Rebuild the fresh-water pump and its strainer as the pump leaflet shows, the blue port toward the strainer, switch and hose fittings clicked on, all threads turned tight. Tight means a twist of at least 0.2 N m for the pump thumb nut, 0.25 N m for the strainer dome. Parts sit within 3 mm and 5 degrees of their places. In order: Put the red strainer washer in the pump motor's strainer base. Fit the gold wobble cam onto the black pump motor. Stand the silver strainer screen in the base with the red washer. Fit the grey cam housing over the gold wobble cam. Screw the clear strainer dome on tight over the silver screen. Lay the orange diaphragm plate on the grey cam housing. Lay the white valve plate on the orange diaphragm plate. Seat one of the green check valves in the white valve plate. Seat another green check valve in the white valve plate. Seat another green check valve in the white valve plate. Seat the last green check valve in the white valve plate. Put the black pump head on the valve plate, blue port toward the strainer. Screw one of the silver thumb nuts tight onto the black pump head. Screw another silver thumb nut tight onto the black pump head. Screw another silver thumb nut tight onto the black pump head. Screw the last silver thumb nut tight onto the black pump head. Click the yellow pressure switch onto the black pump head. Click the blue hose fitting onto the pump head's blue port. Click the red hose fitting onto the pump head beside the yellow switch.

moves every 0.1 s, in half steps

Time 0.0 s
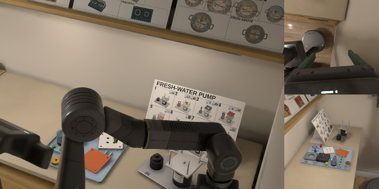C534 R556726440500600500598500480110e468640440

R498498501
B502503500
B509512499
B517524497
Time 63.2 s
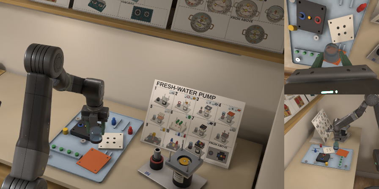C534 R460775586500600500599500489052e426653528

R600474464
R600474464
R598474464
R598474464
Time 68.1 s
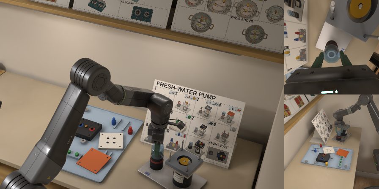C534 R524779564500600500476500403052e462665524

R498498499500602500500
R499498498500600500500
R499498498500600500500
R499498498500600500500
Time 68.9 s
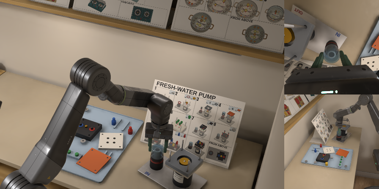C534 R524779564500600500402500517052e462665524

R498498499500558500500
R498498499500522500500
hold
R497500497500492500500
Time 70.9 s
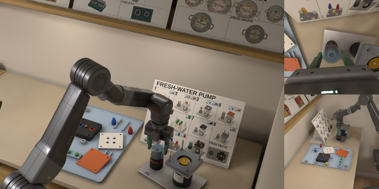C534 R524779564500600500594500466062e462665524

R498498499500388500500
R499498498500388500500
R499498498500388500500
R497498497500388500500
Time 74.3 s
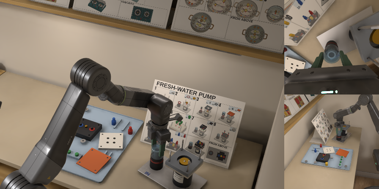C534 R524779564500600500538500407053e462665524

R498498499500604500500
R498498499500604500500
R498498499500604500500
R498498499500604500500
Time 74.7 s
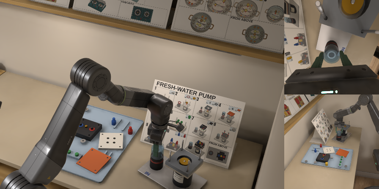C534 R524779564500600500462500407053e462665524

R498498499500604500500
R498498499500604500500
R498498499500604500500
R498498499500604500500
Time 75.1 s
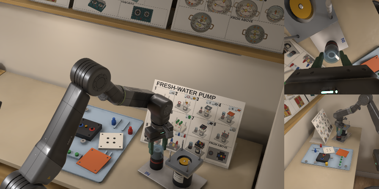C534 R524779564500600500408500460053e462665524

R498498499500604500500
R498498499500604500500
R498498499500598500510
R498498499500562500509
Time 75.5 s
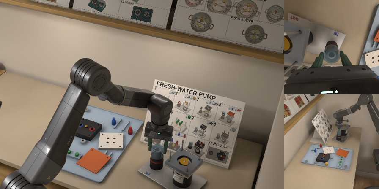C534 R524779564500600500405500531053e462665524

R498498499500522500500
hold
R497498497500492500500
R497496497500454500500
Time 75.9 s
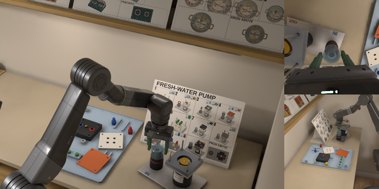C534 R524779564500600500404500529062e462665524

R497496497500412500500
R498498499500392500500
R498500499500388500500
R498498499500388500500
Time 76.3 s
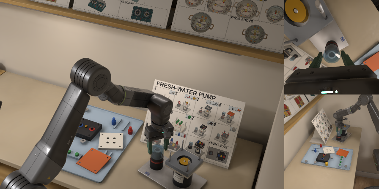C534 R524779565500600500412500452062e462665524

R497498497500388500500
R497498497500388500500
R499498498500388500500
R498498499500388500500
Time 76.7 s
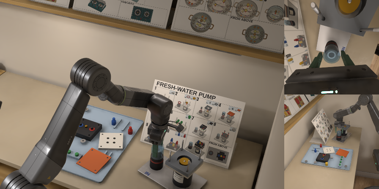C534 R524779564500600500477500403062e462665524

R498498499500388500500
R496498499500388500500
R497498497500388500500
R499498498500388500500
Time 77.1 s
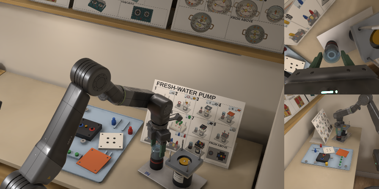C534 R524779564500600500557500418062e462665524

R498498499500388500500
R498498499500388500500
R496498499500388500500
R497498497500390500500
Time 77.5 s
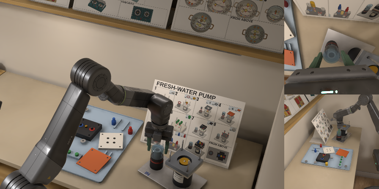C534 R524779564500600500599500486062e462665524

R499498498500390500500
R498498499501388498500
R498498499501388498500
R496498499500388500500
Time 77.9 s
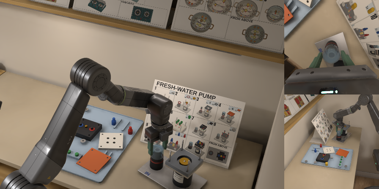C534 R524779564500600500577500564062e462665524

R499498498500388500500
R499498498500388500500
R498498499500388500500
R496498499500388500500
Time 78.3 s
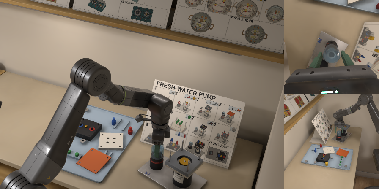C534 R524779564500600500504500600062e462665524

R496498499500396500474
R499498498500432500500
R499498498500472500500
hold
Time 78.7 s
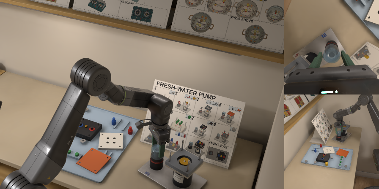C534 R524779564500600499463500593062e462665524

hold
hold
hold
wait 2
R498498499501544498500
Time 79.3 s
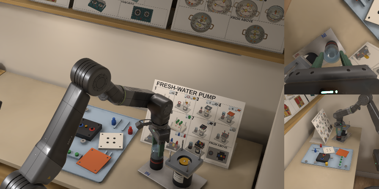C534 R524779564500600500463500593053e462665524

R498498499501586498500
R498498499501602498500
R498498499501604498500
R498498499501606498500
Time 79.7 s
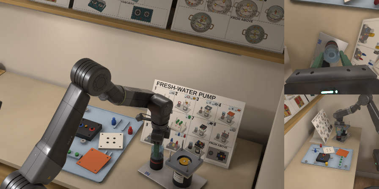C534 R524779564500600500532500595053e462665524

R498498499501604498500
R498498499501604498500
R498498499501604498500
R498498499501604498500
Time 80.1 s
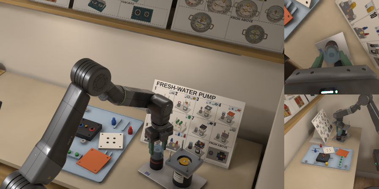C534 R524779564500600500589500545053e462665524

R498498499500604500500
R498498499500604500500
R498498499500604500500
R498498499500604500500
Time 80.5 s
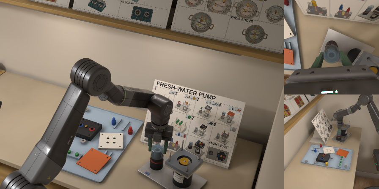C534 R524780564500600500595500470053e462665524

R498498499498604499500
R498498499500604500500
R498498499500606500500
R498498499500606500500
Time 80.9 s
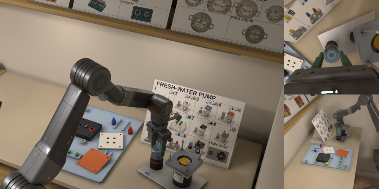C534 R524780564500600500547500412053e462665524

R498498499500604500500
R498498499500604500500
R498498499500604500500
R498498499500604500500
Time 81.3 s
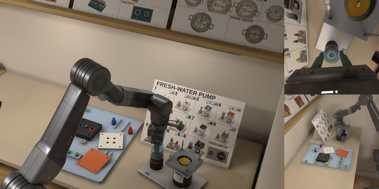C534 R524780564500600500471500404053e462665524

R498498499500604500500
R498498499500604500500
R498498499500604500500
R498498499500604500500
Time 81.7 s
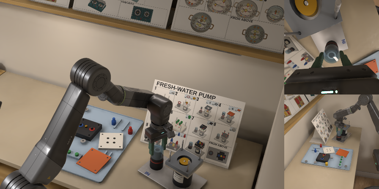C534 R524780564500600500412500452053e462665524

R498498499500604500500
R498498499500604500500
R498498499502598501510
R498498499502562501500
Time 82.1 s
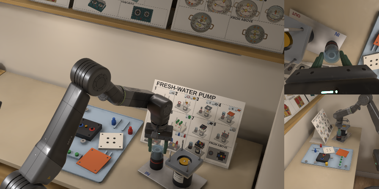C534 R524780564500600500403500525053e462665524

hold
R498498499500504500500
hold
R497498497
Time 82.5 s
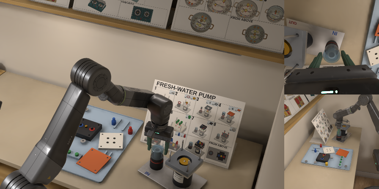C534 R525780565500600499406500535063e462665524

R497498497502490501500
R497498497502452501500
R497498497500412500500
R498498499500392500500
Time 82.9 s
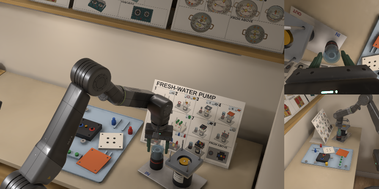C534 R524780564500600500400500502063e462665524

R498498499500388500500
R498498499500388500500
R497498497500388500500
R496498499500390500500
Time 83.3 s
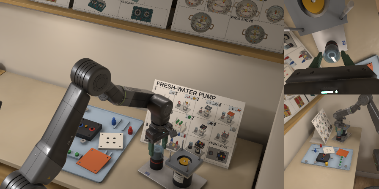C534 R524780564500600500431500427063e462665524

R498498499500390500500
R498498499500388500500
R499498498500388500500
R497498497500388500500
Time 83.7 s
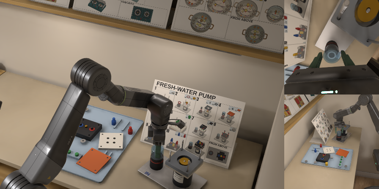C534 R524780564500600500507500400063e462665524

R499498498500388500500
R498498499500388500500
R498498499500388500500
R496498499500388500500
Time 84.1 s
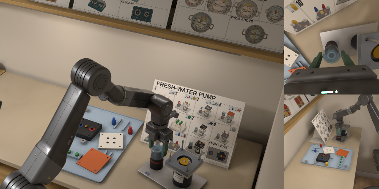C534 R524780564500600500579500439063e462665524

R497498497500388500500
R497498497500388500500
R498498499501388498500
R498498499501388498500
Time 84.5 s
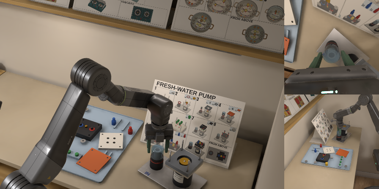C534 R524780564500600500599500517063e462665524

R498498499500388500500
R499498498500390500500
R499498498500390500500
R496498499500388500500
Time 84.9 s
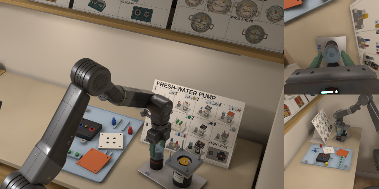C534 R524780564500600500554500584063e462665524

R498498499500388500500
R498498499500388500500
R499498498500396500473
R497498497500432500500
